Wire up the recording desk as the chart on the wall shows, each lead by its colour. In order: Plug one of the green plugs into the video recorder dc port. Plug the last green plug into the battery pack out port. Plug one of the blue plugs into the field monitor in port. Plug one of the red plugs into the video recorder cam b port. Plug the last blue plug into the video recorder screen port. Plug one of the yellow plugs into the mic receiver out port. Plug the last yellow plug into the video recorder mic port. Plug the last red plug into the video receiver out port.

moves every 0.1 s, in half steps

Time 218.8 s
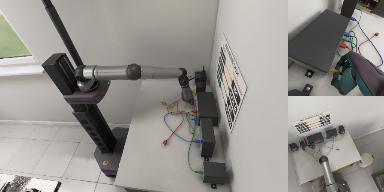C543 R553721454536592517483524404000t517536606i519556609m507545563r490543556l478542551e461631443

R509494504499500498500
R511494503
R514494503
R515492502
R515492502
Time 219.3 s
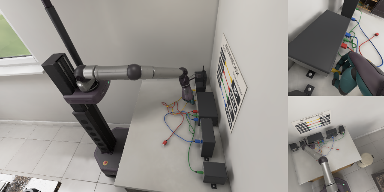C543 R554721454536592516483524404000t516537606i518556609m507545563r490543556l478542551e461633445

R518492503
R520492502
R515494502
hold
Rt506522484i506476481
hold
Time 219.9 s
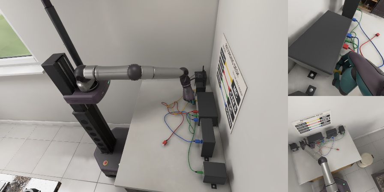C543 R555721454536592516483524404000t515537606i518557609m507545563r490543556l478542551e462634447

hold
R504494502
R496494500t504518489i504481487
Rt501506497i501492497
Rt500499500i500501500
Rt500497500i500503500
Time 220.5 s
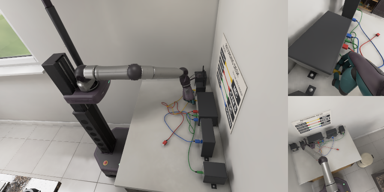C543 R555720454537592517483524404001t515536606i518558610m507545563r490543556l478542551e462633445

Rt500495500i500505499
Rt501489500i499510498m500499505r500498503l501498503
Rt502493500i499509498m500498507r500499503l501497504
Rt502497500i499504499m500498507r500498506l500499503
Ri500499500m500500506r500499504l500500502
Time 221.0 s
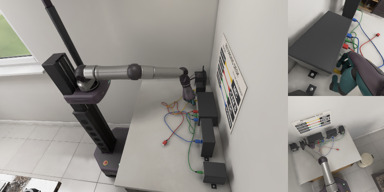C543 R555720454537592517484524404013t517527606i517568607m507542570r490541561l478540555e462632445

Rm500501504l501500502
R496496498m500501503r500500502l501500502
Rr500500502
Rr500500502l500500502
Rr500500502
Rl500500502
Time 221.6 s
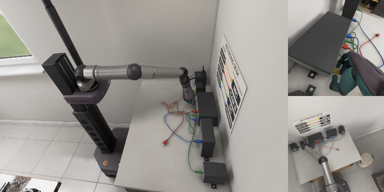C543 R555720454537592517483524404012t517528606i517566608m507543574r490541565l478540559e461632445

hold
Rr500499501
Rl501499501
R496494498
R493486497501502502500
R487470494
R476454491t500495500i500504500
R450434491499498503500
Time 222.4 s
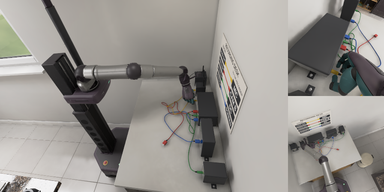C543 R554717454536592517483524405014t517527606i517567608m507543574r490540566l479539560e461629443

R423420486499492505500
R402416473500484512500
R393422455499476517500
R395432435497470523500
R400444421495464526500i499500500
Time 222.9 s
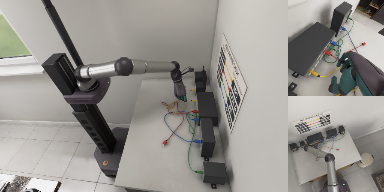C543 R537702447527594519491522403019t517523606i517570608m507543574r490540566l479539560e452609427

R409454413492462529500
R418466407490460530500
R425474408490460530500
R431482406489460528500
R435488406486458527500
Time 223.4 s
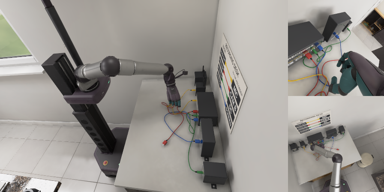C543 R520695429504598517514516402019t517523606i517570608m507543574r490540566l479539560e440599414

R440494406485458526500
R444498408483460527500
R445504407482460525500
R447508406481460523500
R450514406480460521500
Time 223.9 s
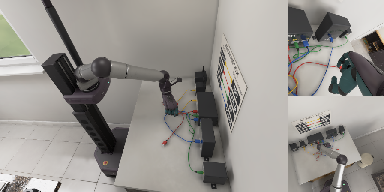C543 R508695410483599504539510409019t517523606i517570608m507543574r490540566l479539560e432594407

R451522408478460521500
R451530408478460521500e474506473
R453542407476460519500
R454554409477460516500
R460568419478464514500
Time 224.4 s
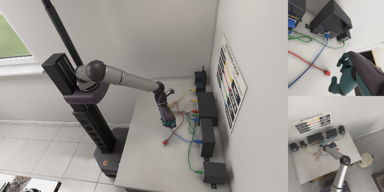C543 R499702390472594482562504422019t517523606i517570608m507543574r490540566l479539560e427595402

R468574435481470511500
R478570457487480506500
R485560476492488502500
R493538488
hold
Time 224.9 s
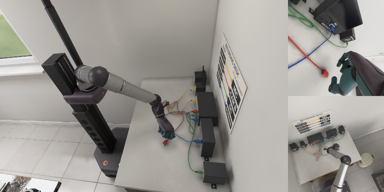C543 R495714380471591470572501431019t517523606i517570608m507543574r490540566l479539560e428602400

R497506499
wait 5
R499498503
hold
hold
R496512500
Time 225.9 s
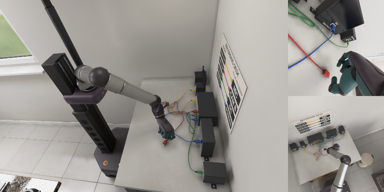C543 R495715380471591470573500431019t517523606i517570608m507543574r490540566l479539560e429602400

R493528497
R490540495498500501500e509534492
R491542494
R489542493
R489542493
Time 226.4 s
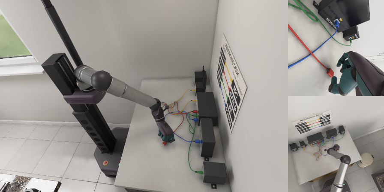C543 R494722379471590469573500431019t517523606i517570608m507543574r490540566l479539560e430607399

R490536495
R493526497
R497516499
R498510501
hold
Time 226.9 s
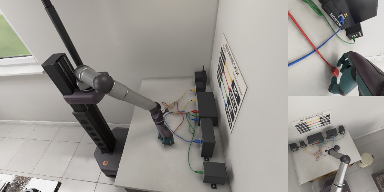C543 R493728378471590469573500431019t517523606i517570608m507543574r490540566l479539560e431611398

hold
hold
Rt500505500i501495500
R498500501
Ri501495500
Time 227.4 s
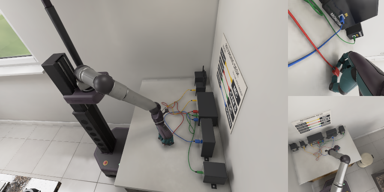C543 R493728378471590469573500431013t517527606i518566608m507543574r490540566l479539560e431612398

Rt500502500i500495500
Ri500495500
Rt500502500i500495500
Rt500503500i500495500
Rt500503499i500497498
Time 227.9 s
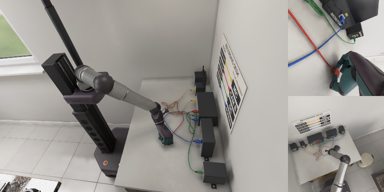C543 R493728378471590469573500431008t517529607i518561609m507543574r490540566l479539560e431612398

Rt501510496i502491495m500500497r500500498l500500498
Rt502516492i503485490r500500497
Rt502517491i504483489m500500497r500500497l501500497
R498500501t502518491i502481488m500500497r500500497
Rm500500497r500500497l501501497
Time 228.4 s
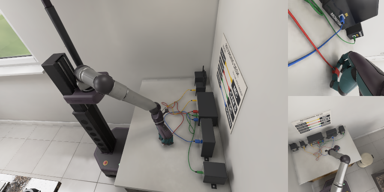C543 R493728378471590469573500431007t518531607i518561608m507544569r490540562l479539556e431612398

Rm500500497r500500497
R498500501m500500497r500500497l500500498
Rm500500497r500501497l500500498
hold
Rm500500497r500501498l500501498
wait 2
R498486501m500501499r500501499l500501499
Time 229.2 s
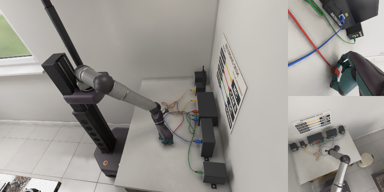C543 R493728378471590469573500431007t518531607i518561609m507544563r490541557l479540552e431612398

R500470504500498500500
R503444517500490500500
R505426532500482500500r499501499e478440506
R509418553500470500500e473432509
R511420568500460500500
